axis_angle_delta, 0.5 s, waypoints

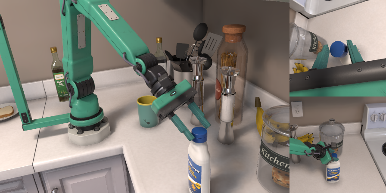R 450 275 219, 65 40 -65, 25 -92 -30, 44. Camera 967 34 578, -89 20 -42, 25 97 -8

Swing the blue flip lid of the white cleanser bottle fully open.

position: 0.1 0.3 0.2; rotation: -0.75 -0.05 0.66 15.2; gripper: 3.4
